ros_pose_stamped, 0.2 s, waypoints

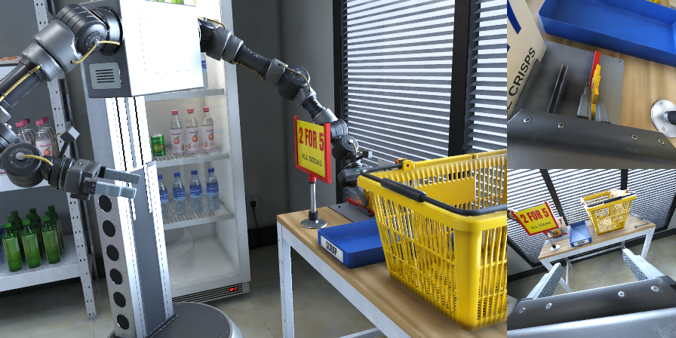R 371 -446 273, 73 61 -30, 64 -77 2, 110. L 671 273 40, 49 -46 -74, -68 -73 0, 3. Base. Camera 1030 -1081 505, -48 84 -24, 87 48 -6
right_pose: {position: {x: 0.3708, y: -0.4464, z: 0.2730}, orientation: {x: -0.757, y: -0.281, z: -0.557, w: 0.196}}
right_gripper: {position: 0.1100}
left_pose: {position: {x: 0.6709, y: 0.2728, z: 0.0402}, orientation: {x: 0.870, y: -0.340, z: 0.333, w: 0.132}}
left_gripper: {position: 0.0034}
base: {forward: 0.0000, left: 0.0000, turn_left: 0.000}

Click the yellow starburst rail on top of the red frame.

right_pose: {position: {x: 0.3707, y: -0.4464, z: 0.2730}, orientation: {x: -0.757, y: -0.281, z: -0.557, w: 0.196}}
left_pose: {position: {x: 0.6710, y: 0.2728, z: 0.0461}, orientation: {x: 0.870, y: -0.339, z: 0.333, w: 0.132}}
left_gripper: {position: 0.0002}
